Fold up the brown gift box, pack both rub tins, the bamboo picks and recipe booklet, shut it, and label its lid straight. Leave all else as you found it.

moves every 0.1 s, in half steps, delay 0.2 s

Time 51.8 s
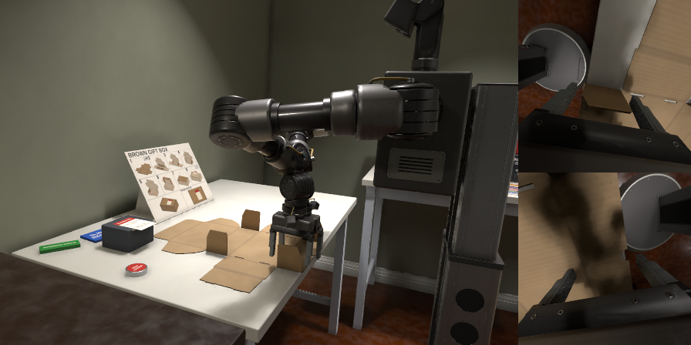C511 R537619519502600499591497459108e536522573 L527612493496600502409496540095e485514460

hold
hold
hold
L489502504
L483498508
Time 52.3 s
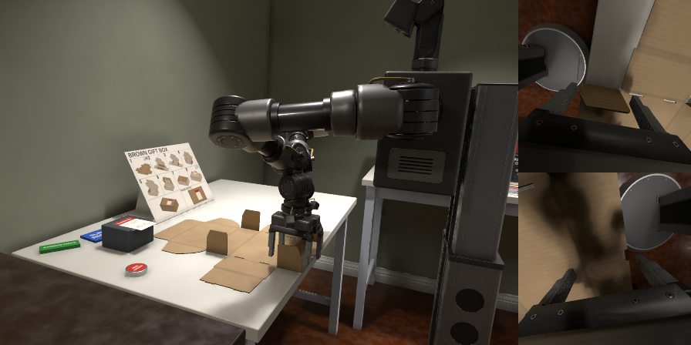C511 R537619519502600499591497459108e536522573 L526612493496600502409496540095e485514460

L479482508
L477468509
L471462510
L466464513
L461468517
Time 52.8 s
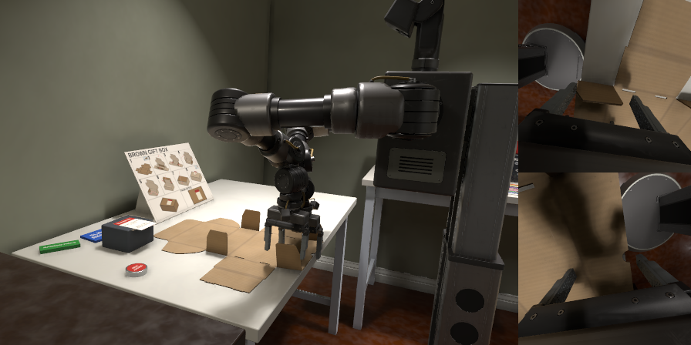C511 R537619519503600499591497459109e536522573 L523608494497600501409496540096e484511459

L455474520
L451480521e498466492
L448484523e498470492
L448490523
L446496524
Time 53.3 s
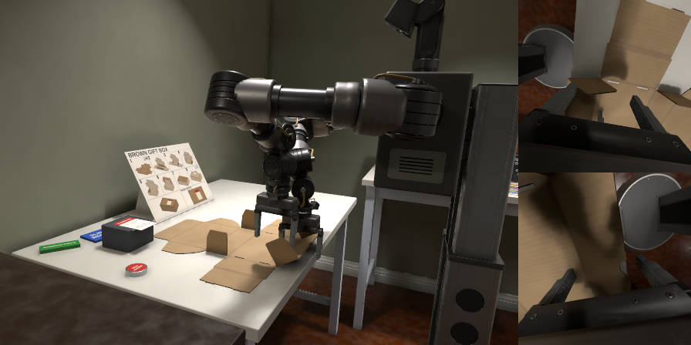C511 R537619519502600499591497459109e536522574 L514599498498600501409497541097e483501456

L446502524
L448508523
L449514521
L451520521
L453526520
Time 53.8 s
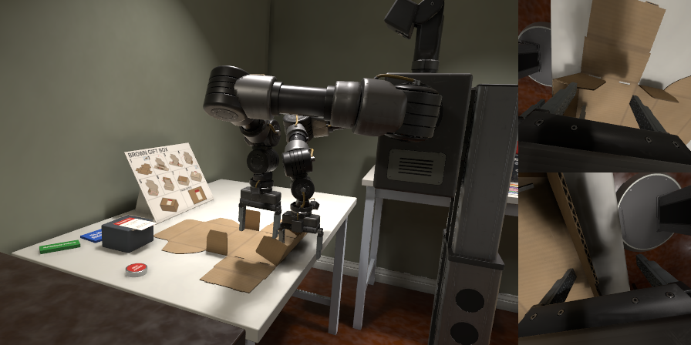C511 R537619519503600499591497459109e535522574 L503597504497600501409497540096e483499454

L459530517
L473524510
hold
hold
hold
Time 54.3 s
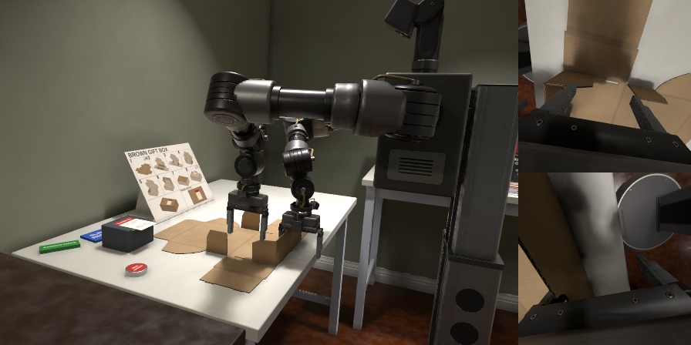C511 R537619519502600499591497459109e535522574 L495601507498600501409498540096e483502456

R502498500
R497474503
R461474518e498466519 L490512502
R427488534e500472518
R420500535
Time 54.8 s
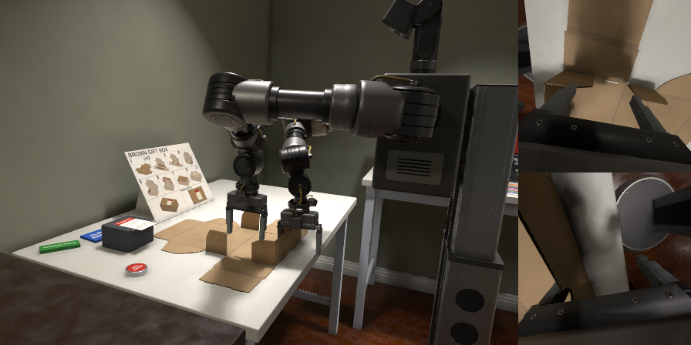C511 R536616519507600497591492460110e535521575 L494601507499600501409499540096e483502456

R427506532
R455518520
R481526508
R494532501
R498534500 L496508501
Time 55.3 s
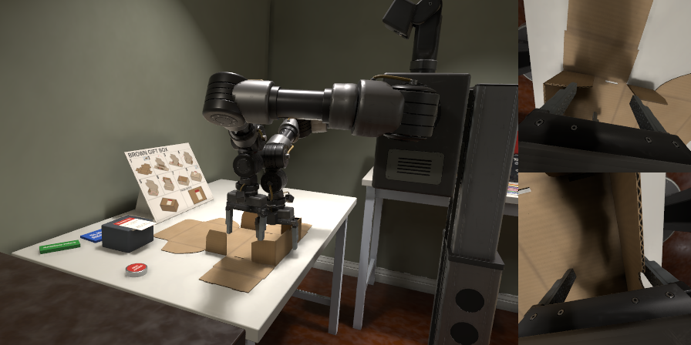C511 R520618527509600496591490460110e535518577 L494601507499600501409499540096e483502456

R498534500 L500486500
L496466501
L464472516500500498500
L430492529497500495500e507484521
L414506537496500491500
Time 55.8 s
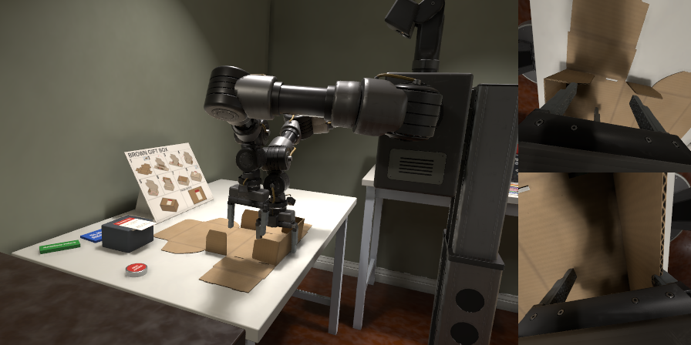C511 R519619527504600498591496460108e536519577 L494596507497600501409496541095e483499455

L412512537496500491500
L427530530496500493500
L443550522
L466566513500500498500
L485568505
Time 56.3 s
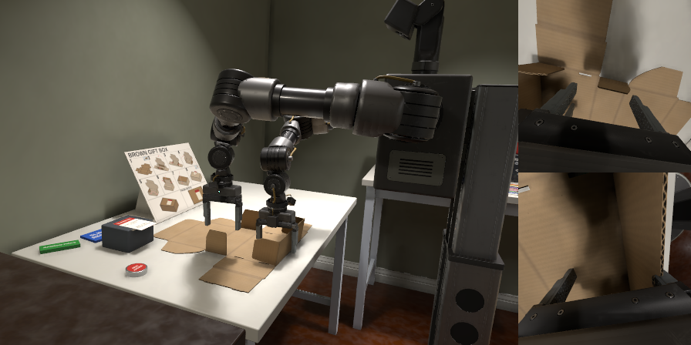C511 R519619527504600499591496460108e535519577 L475599516504600498409504540095e485500464

L498558500
L500542498
L498524498
hold
L496506501
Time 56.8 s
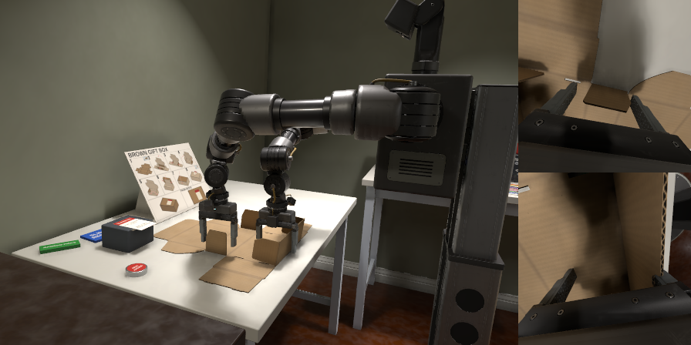C511 R519619527504600499591496460108e535519577 L473612516504600498409505540095e487510468

hold
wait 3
L492506502
L492508502
L492510502
hold
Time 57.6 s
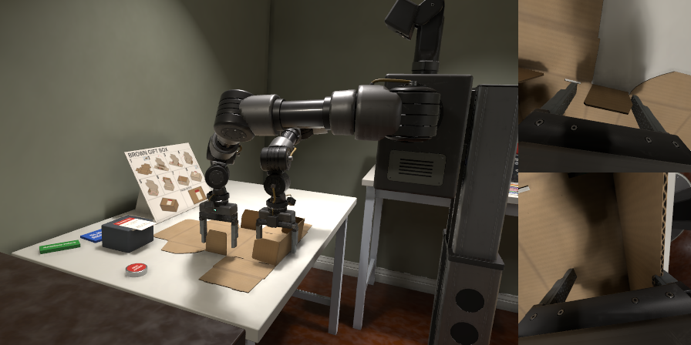C511 R519619527504600499591496460108e535519577 L474612516504600498409504540095e487511468

hold
hold
L502504498
L507500494
L511486494
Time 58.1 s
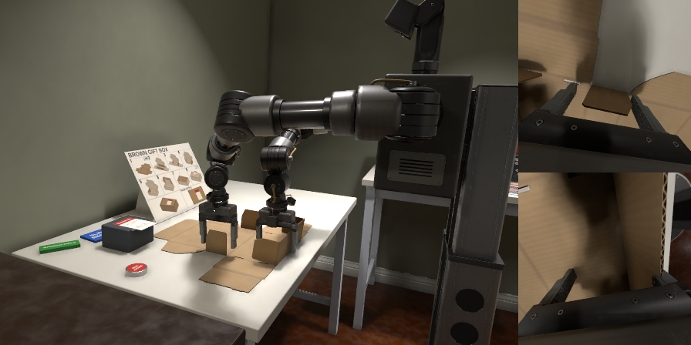C511 R519619527504600499591496460108e535519577 L474613516504600498409504540095e487511468

L517474492
L520470490e493468485
L526472486
L531474483
L535480482
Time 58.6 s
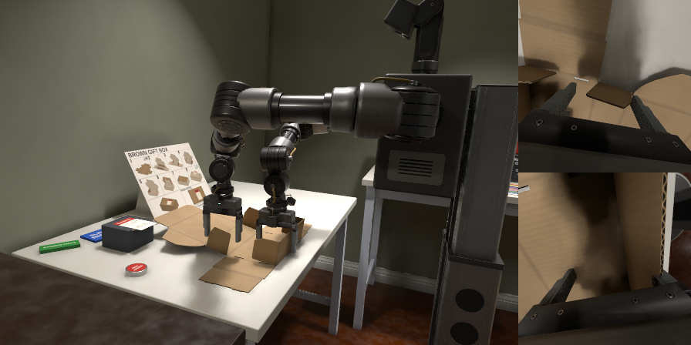C511 R519619527504600499591496460107e535519577 L477606514502600499408502540098e485506464

L535486482
L539490482
L539494480
L541498479
L539504482
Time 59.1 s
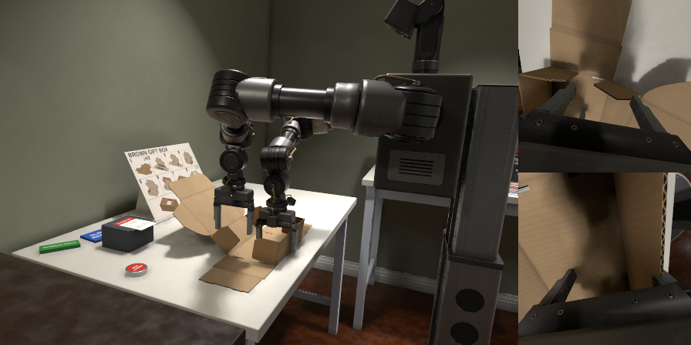C511 R519619527504600499591496459108e536519577 L486598510502600499408502540097e484500458

L539506482
L539510482
L536514484497500497493e500506500
L521520492500500500500e500508502
L505522497503500503472e500508500
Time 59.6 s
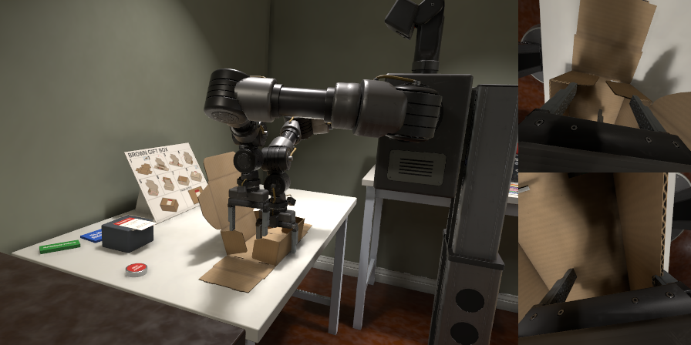C511 R519619527504600499591496459108e536519577 L497598506503600499409503540096e483500455

L498522498
L496518499500500498478
L494518501
L494516501
hold
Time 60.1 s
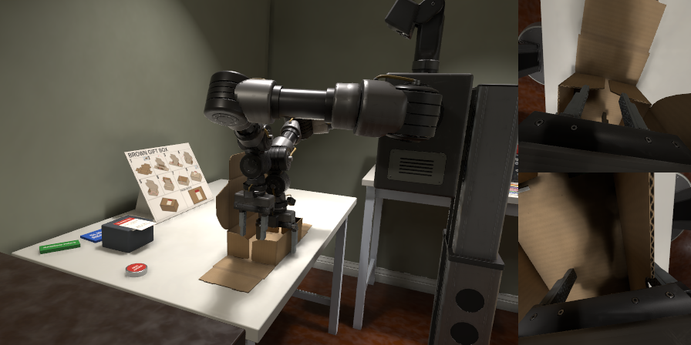C511 R519619527504600499591496459107e536519577 L500601505500600500408500540053e483501455

hold
R502484510
R504440518e500452527
R505406522e501426535
R509398525499496496489 L496514501500500500504
R518414545500488500500 L497516507
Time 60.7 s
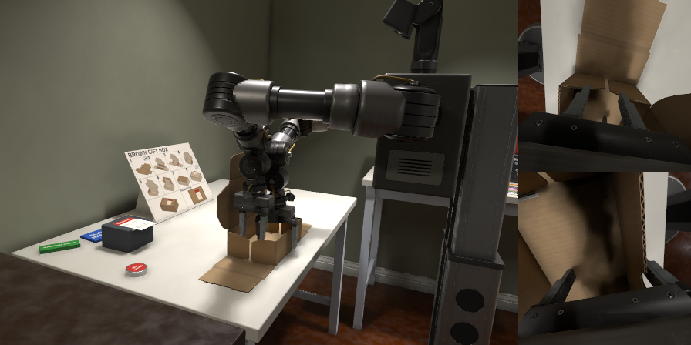C511 R519613529507600497591493460110e536515579 L499601505500600500408500540052e483501455

R523438569500480502473 L499516515500500498508
R529464588501470506500 L501516522
R534486601502464508480 L503520522
R535498605501460506500e552480589 L499520515
R532502602501454506476e557480584
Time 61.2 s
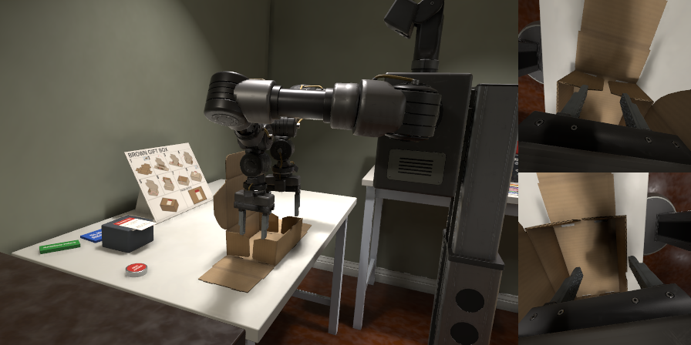C511 R525593543505600499596495473083e541498595 L500600507500600500408500540059e484501457

R527506601501444504500e560486579 L494518499
R525510601502436500472
R524514603502430500500 L493518497498500498500
R522518604500428500478
R519524598500428498500
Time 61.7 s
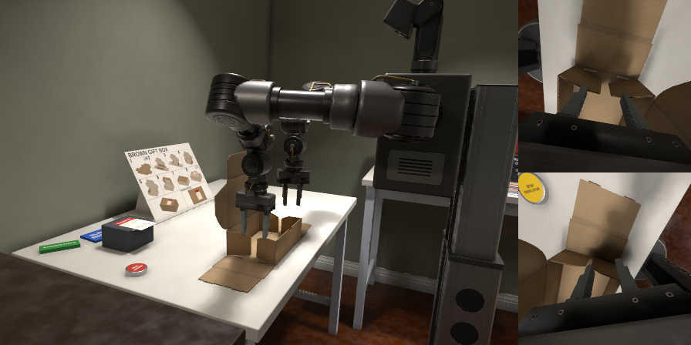C511 R534593570500600500598500521031e557494618 L501601509500600501409500540059e484502459

R514534595500426498496e559512547
R506550589500426500500
R499564580500432500495e539548529
R496576558502448500500
R497576535502466500500
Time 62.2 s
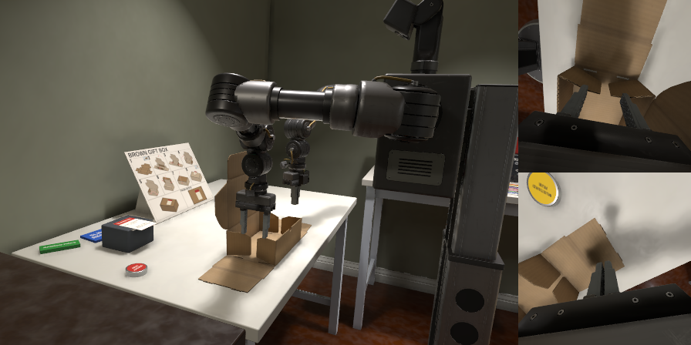C511 R540601596500600500564500577003e574498633 L501601509500600500409500541059e484502459

R495560515500484500500
R495544503
R496530499
R498522498
hold
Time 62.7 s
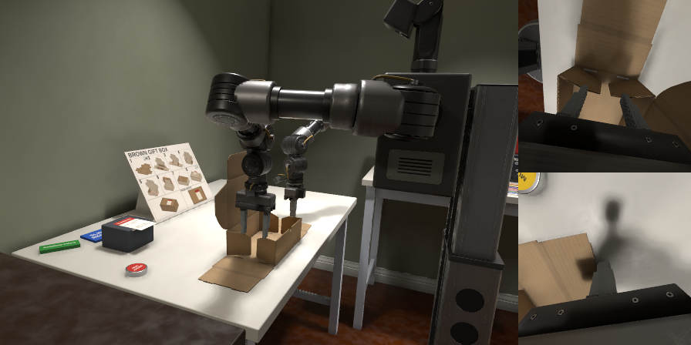C511 R539618605501600500540500592000e576510635 L501601509500600500409500541059e484502459

R496506501
hold
hold
R490502492
R486496484
R486480484
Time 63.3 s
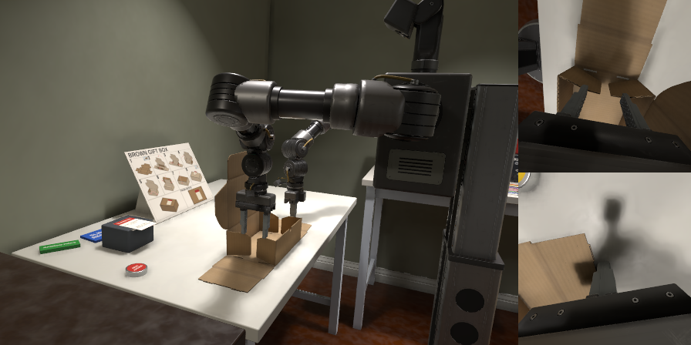C511 R540620605500600500540500592000e576512635 L501601509500600500409500541059e484502459

R490460490
R488452484501500504500
R490452480501500506500
R486456472502498510500
R483460467505498513500
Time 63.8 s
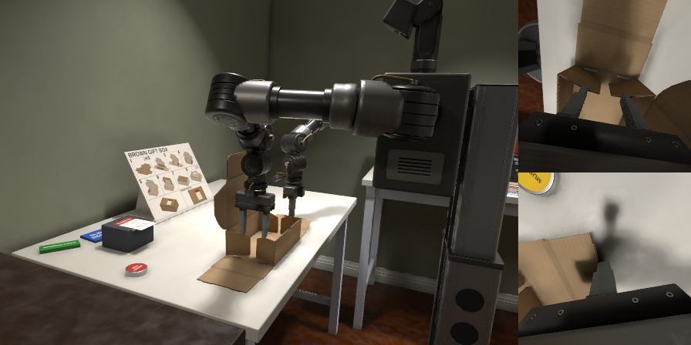C511 R538613603500600501540499592000e574507634 L500601509500600500409500540059e484502459

R480464461505500515500
R479468459505500515500
R479478459505500515500
R480490461506500517500
R483510467509500523500e471512480
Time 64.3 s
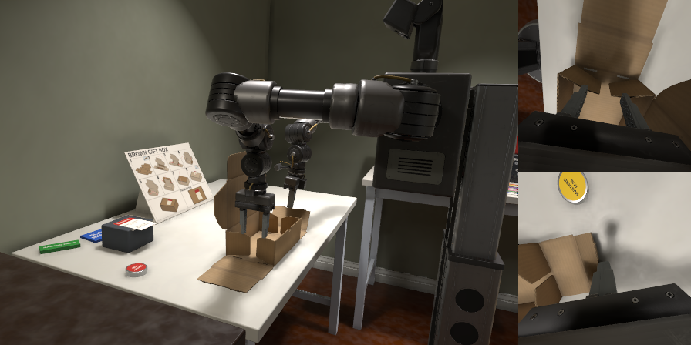C511 R535602595488599507540499592000e572501632 L501601509500600500409500540059e484502459

R486524472510498527500e474526483
R490520484506498519500
R494508493
hold
R498502498
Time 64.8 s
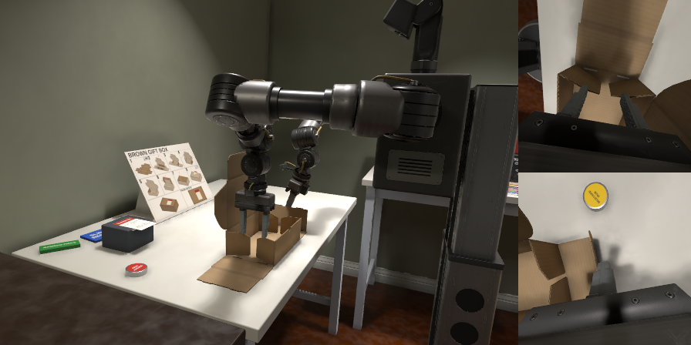C511 R531603588469594514539499592000e566504628 L501601509500600500409500540059e484502459

hold
hold
R490480482504500507500
R480458465507500515500
R474452452507500513500
R472460447
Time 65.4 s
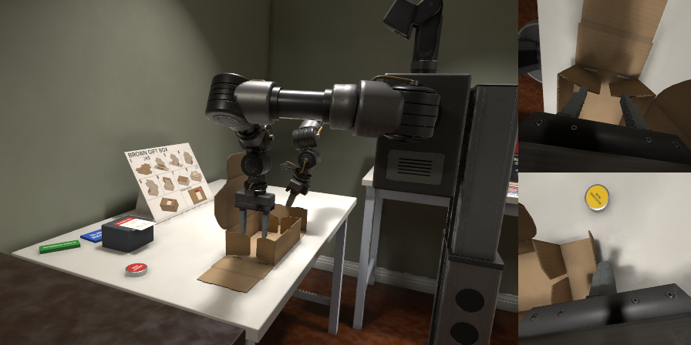C511 R531602586466593515540500592000e565504627 L501601509500600500409500540059e484502459

R469470441
R467478442498500500523
R466490446491496504500e480492474
R470502455483492506540
R475510470481490508539
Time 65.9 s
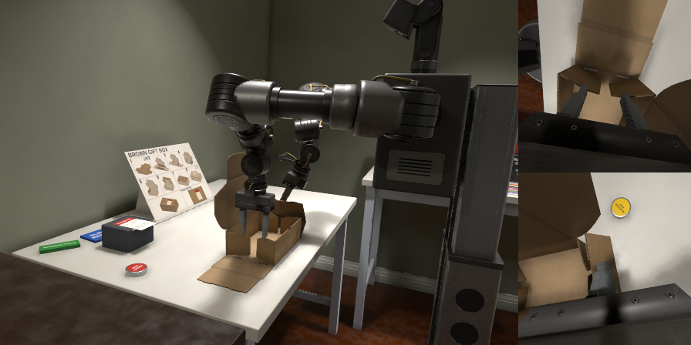C511 R524592572461591517540500592000e551496612 L501601509500600500409500540059e484502459

R482518483479490508540 L497518497498500498497
R482532483476486511535 L494516491
R480540482474486512508 L493516487498500500495
R482534481480490510500 L490514484
R485524479489494506479 L490514484
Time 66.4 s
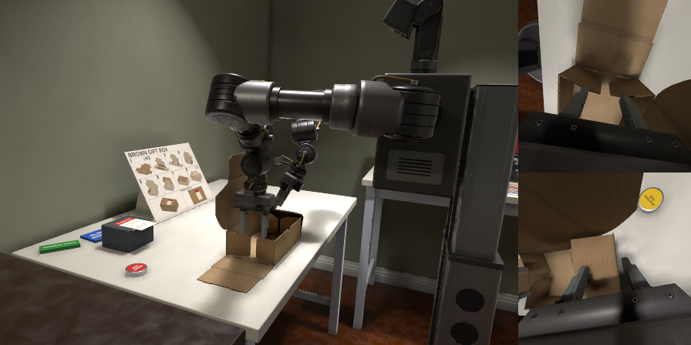C511 R519595564454589497530519593068e559505622 L500601509500600500409500541055e484502458

R492524479503502497500 L491514486500498498500
R499526484517508492491 L494514489
R503530493526512488500
R504534501528514486488
R506536509528514488500
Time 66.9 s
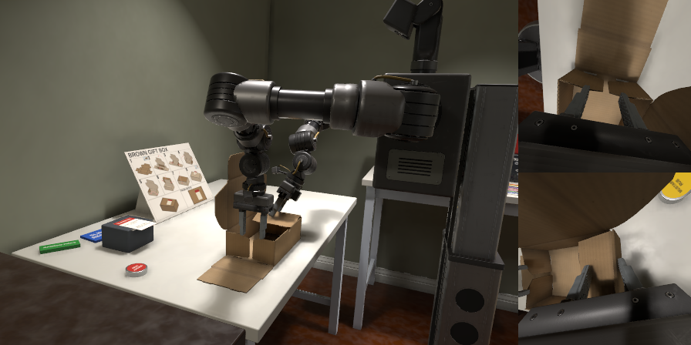C511 R517602559452587492528524593045e560514621 L499601507500600500408500540053e483502456

R506538507526512488492
R504528509517508492500e468504443
R502518508507504496492e488504480
R502514510e500508502
R504514511502500498490e503508505
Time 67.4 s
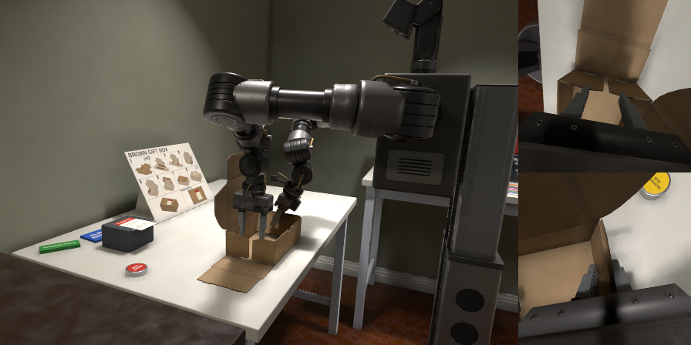C511 R518610561460590516539500592027e544513601 L499601506500600500408500540053e483502456

R505516515
R505516515503502497492
R505516515505502497500
R502514512503502495506
R502512512
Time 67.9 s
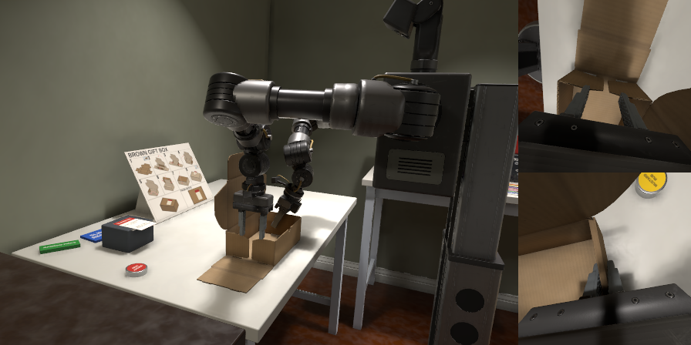C511 R519611562461590518540499592010e545515602 L499601506500600500408500540053e483502456

R502510512503500497500
hold
hold
R498502500500500500500 L498502500
hold
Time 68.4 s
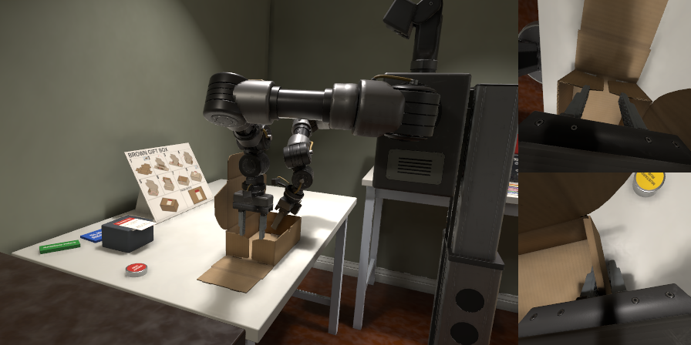C511 R519613563462590519541498591017e545516602 L499601506500600500408500540053e483502456

L498502502500500500500
hold
hold
hold
hold
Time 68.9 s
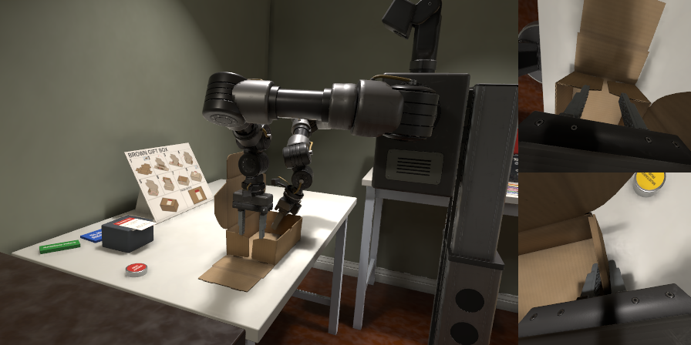C511 R519613563461590519541498591016e545516602 L499600507500600500408500540054e483501456

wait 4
R499500504 L500512498
R499498506500500500497 L500518498
R500498508500502498500
R498500511
R499504513
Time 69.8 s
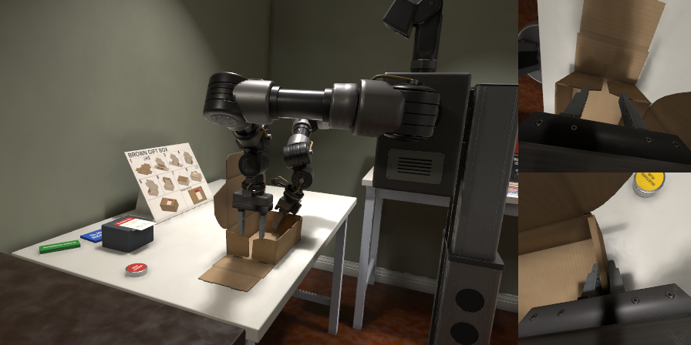C511 R519613564461590518540499591014e545516602 L499600506500600500408500540054e483502456

R501508512504502499505
R503512514508502498500 L500518498
R503514516507504496509
R503516516507504496500
R503516516509504496500
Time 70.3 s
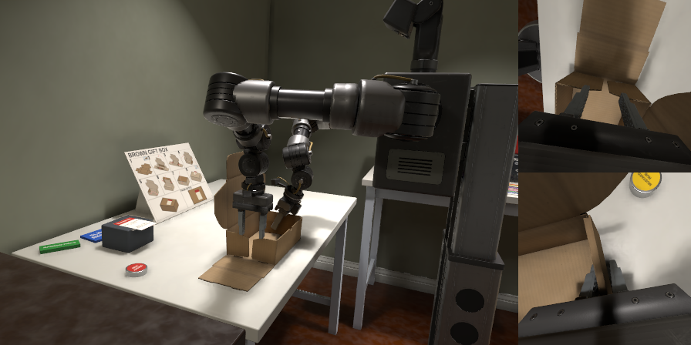C511 R520614565463590521542496591024e545516602 L499600507500600500408500540054e483502456

R503522516511504496500
R503524516513506495500
R503528514517508494500e477514448
R503528514519510494500e473510438
R501528512e479510449
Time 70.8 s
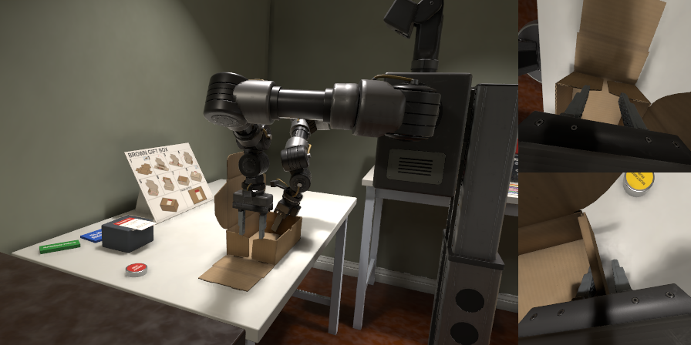C511 R520615566468591528544489589027e543517598 L499600507500600501408500540053e483502456

Re486510464
R501524514
hold
hold
hold
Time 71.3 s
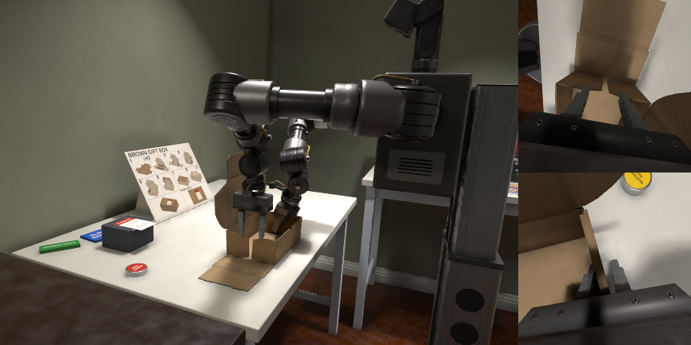C511 R521616566471590531545484588026e540515591 L499600507500600501408500540052e483502456

R499520513505504505500 L496490480498518500493
R496516509501502506500 L490466461498538500478
R495512507500498508500 L486464442500554500500
R493510506498498511500 L483480428500564500470
R495510505500500508503 L478496425500570500500e494480426
L473508428500570500493e498486431
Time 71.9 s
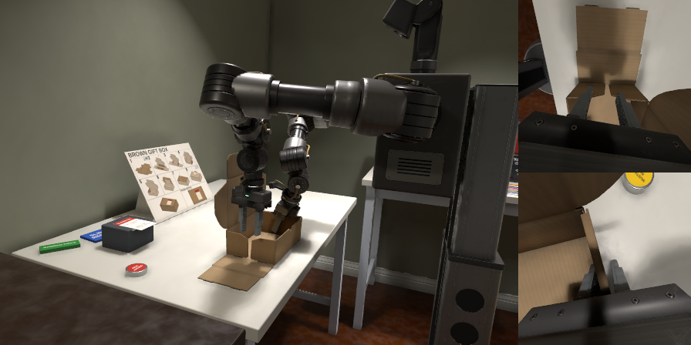C511 R520616566470591528545487588024e541514594 L498595499500600500421500561034e482497448

L464520434500570498500
L459532441498570498496
L454538446500570500500
L452540447500570500492e503532444
L452542445500570500500e505538446
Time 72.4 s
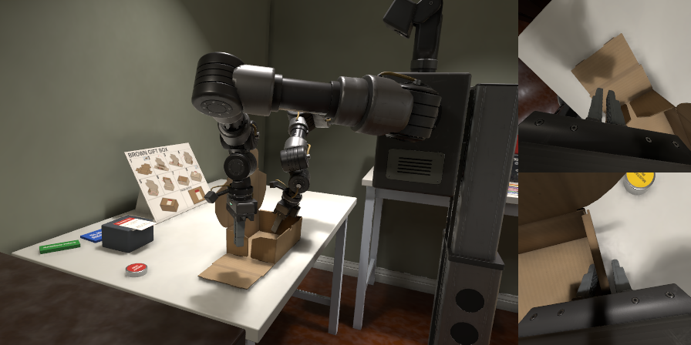C511 R520615566469591527545489589027e541514595 L490598480500600500474500597008e481495430

Re500512498 L454548448500566502500e507536454
L463556461500552502500e504540472
L477562476500536500500e503552487
L490554490500518500500e504548489
L496540499e503536495
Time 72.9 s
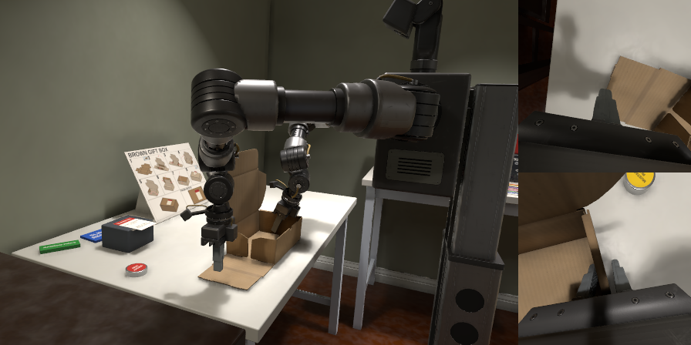C511 R520615566469591528545489589027e541514595 L478611466500600500533500594000e482504418

L498526502
R495512507 L498520502
L500512502
hold
hold
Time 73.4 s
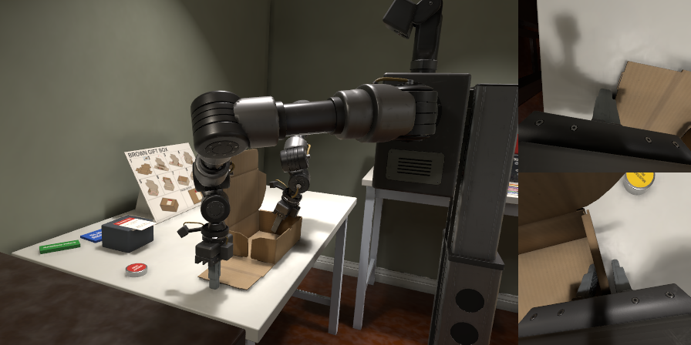C511 R520615566469591527545489589027e541514594 L477620464500600500540500592000e483513417

L502508508
L504508511
L506506517
L507502521
L506484519
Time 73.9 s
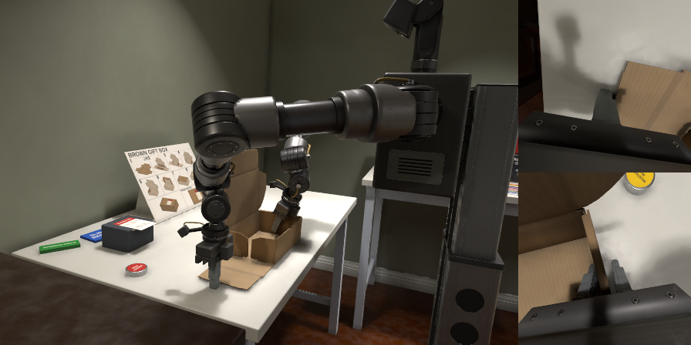C511 R520615566469591528545489589027e541514595 L477620464500600499540501592000e483513418

L505464513
L505452515502500502500
L507452521503500505500
L510456527506500509500
L513458534507500513500
